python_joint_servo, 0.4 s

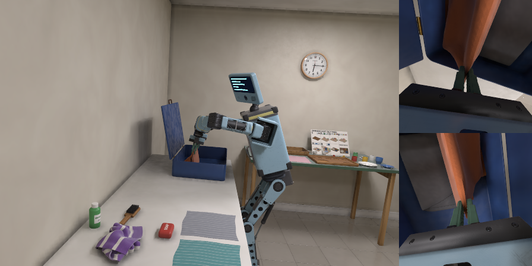R joints 99 38 -80 108 -105 81 -19, 504 -116 182, 22 20 -95, 98 -4 22, 10. L joints 122 21 -108 99 85 -83 -13, 511 106 185, 21 19 -96, -98 3 -21, 7. Torso joints 460. Base. Camera 323 2157 662, 7 -98 -16, -99 -8 6
right.servo_j([1.731, 0.659, -1.392, 1.888, -1.829, 1.410, -0.337])
right.gripper.move(0.010)
left.servo_j([2.127, 0.371, -1.878, 1.725, 1.480, -1.454, -0.229])
left.gripper.move(0.007)
torso.move(0.460)
base.move(0.000, 0.000, 0.000)

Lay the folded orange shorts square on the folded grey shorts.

right.servo_j([1.696, 0.691, -1.444, 1.985, -1.898, 1.373, -0.261])
right.gripper.move(0.006)
left.servo_j([2.092, 0.387, -1.908, 1.822, 1.418, -1.435, -0.131])
left.gripper.move(0.004)
